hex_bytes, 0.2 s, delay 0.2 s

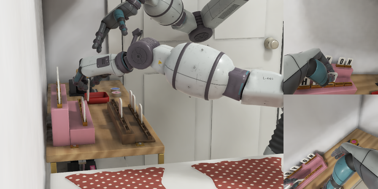R -119 221 1691, -10 65 -75, -77 43 47, 119, tips 21 -14 152, 30 130 154, 6 130 155. L -173 324 1421, -31 66 68, 95 14 28, 0, tips 21 -47 153, 29 -67 155, 5 -68 154. Base. Camera 482, 0 25 97, 100 1 0

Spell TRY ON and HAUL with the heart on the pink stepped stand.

8008008008008008000008008008008008008008008008007D47F1837800800800FFF800800800800800800800800800800800800
